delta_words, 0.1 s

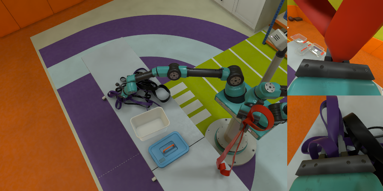R -379 1749 1133, -63 76 16, 26 1 97, 19. L 362 1044 458, -48 4 -87, -87 0 48, 11. Camera 1805, -8 84 54, 100 10 0

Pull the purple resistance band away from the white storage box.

R right 1 down 6 away 1 tipright 1 close 9 L up 1 tipaway 0 close 5
